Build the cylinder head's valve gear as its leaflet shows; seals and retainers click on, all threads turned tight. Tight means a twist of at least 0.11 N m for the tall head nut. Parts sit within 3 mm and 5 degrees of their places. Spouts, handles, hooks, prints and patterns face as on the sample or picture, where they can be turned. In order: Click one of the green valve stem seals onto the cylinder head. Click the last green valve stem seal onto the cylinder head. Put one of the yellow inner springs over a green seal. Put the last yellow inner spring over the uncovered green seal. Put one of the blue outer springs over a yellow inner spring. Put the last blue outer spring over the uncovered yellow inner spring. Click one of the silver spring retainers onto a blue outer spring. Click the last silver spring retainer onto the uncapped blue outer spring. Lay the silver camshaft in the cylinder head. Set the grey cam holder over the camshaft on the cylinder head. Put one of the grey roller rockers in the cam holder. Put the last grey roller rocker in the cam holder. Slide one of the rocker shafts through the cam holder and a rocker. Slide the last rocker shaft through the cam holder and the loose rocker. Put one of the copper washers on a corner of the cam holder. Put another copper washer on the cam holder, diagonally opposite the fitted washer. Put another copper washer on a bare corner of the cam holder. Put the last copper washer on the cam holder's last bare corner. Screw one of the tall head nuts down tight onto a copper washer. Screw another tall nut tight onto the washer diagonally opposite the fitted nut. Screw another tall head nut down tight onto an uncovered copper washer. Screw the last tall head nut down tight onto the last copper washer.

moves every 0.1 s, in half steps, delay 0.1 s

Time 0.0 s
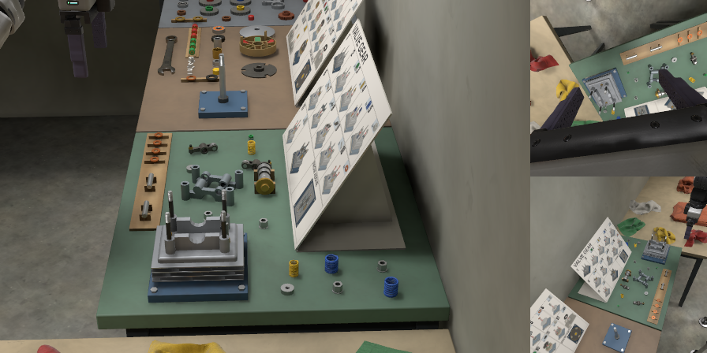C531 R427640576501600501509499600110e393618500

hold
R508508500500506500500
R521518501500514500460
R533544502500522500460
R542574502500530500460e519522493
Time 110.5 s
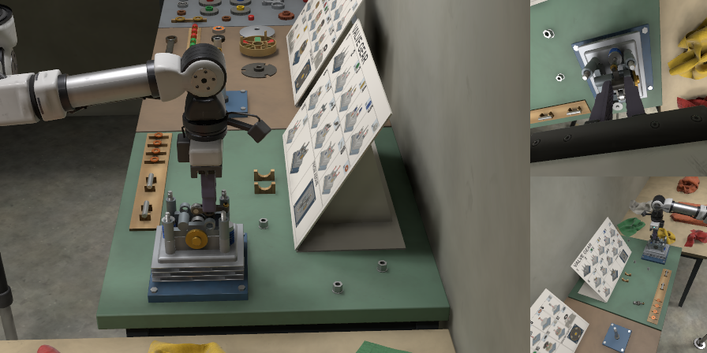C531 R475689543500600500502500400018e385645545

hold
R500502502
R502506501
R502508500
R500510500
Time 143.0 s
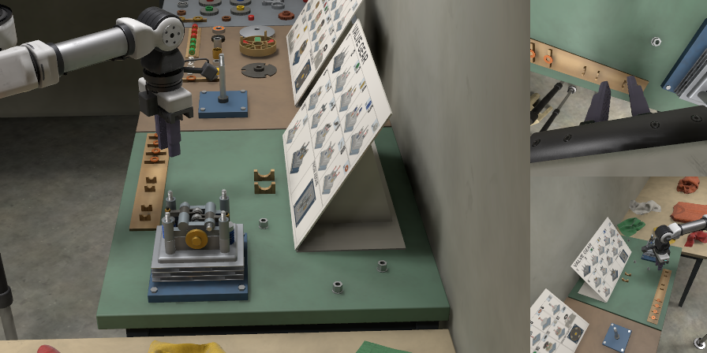C531 R453695600501600500555500417026e379639545

R471542588500540500500e546502511
R471544588500540500500e555520507
R472546585502540500500e559516512
R472548584500538500500e563498521
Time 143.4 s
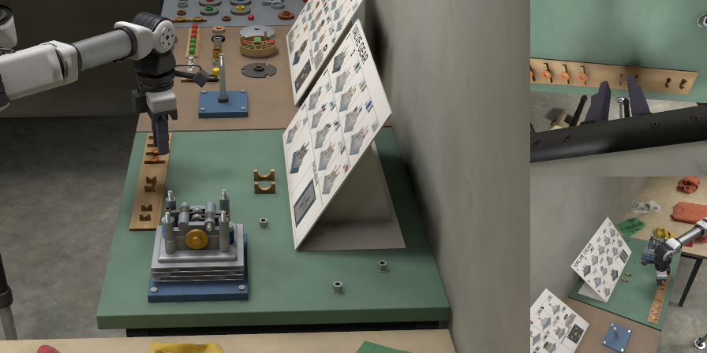C531 R448703616501600500533500406026e389639547

R472550577500538500500
R480548559500532500500
R487542538502524500500
R494524518502512500500
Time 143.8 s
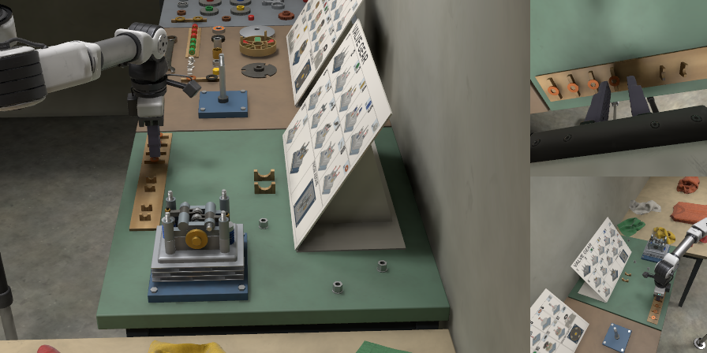C531 R442715632501600500506500400026e402638553

hold
R500500500
hold
R500502500
R500510498
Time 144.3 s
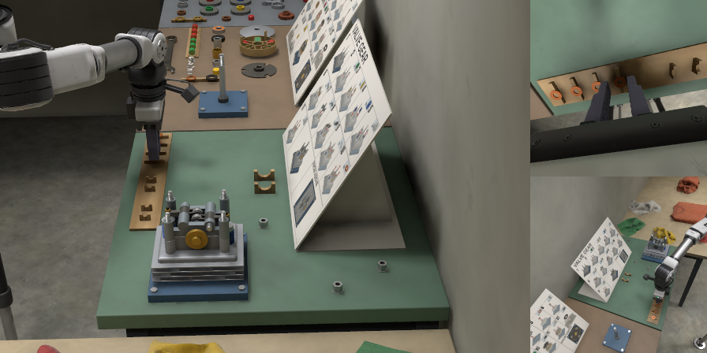C531 R442717634501600501503500400026e404639553

R499516496
R501514498
hold
R500500500
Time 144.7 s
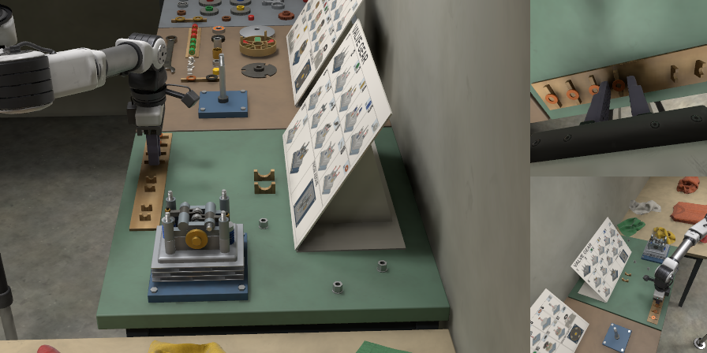C531 R442720633501600500503500400026e404640553

R500498500500500500474
hold
R500500500
hold
hold
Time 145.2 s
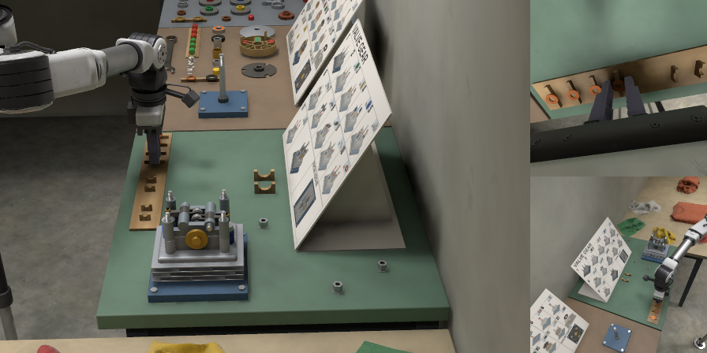C531 R442719633501600500503500400017e405640553

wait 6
R500502500
hold
hold
R505484486
R513464470
R523450445
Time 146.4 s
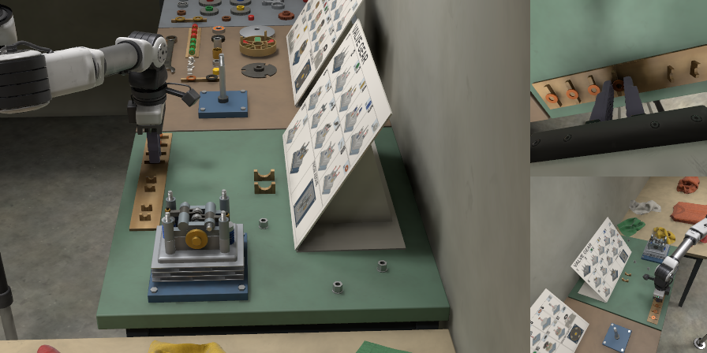C531 R442717632501600501503500400017e403639553

R531448426
R538450412
R539454408
R539458408
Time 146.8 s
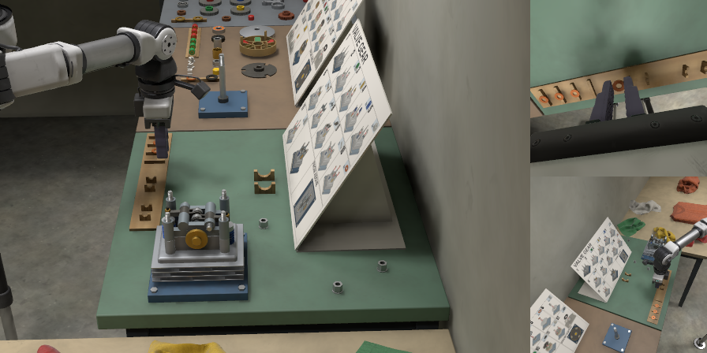C531 R449706616501600501503501400017e391638548

R539460408
R540462405
R540462403
R540464403
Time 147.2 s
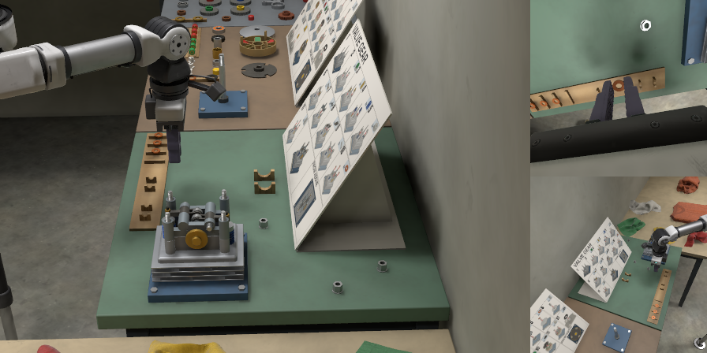C531 R457698596501600501503501400017e382638546

R540466403
R541468403
R541468403
R541470403
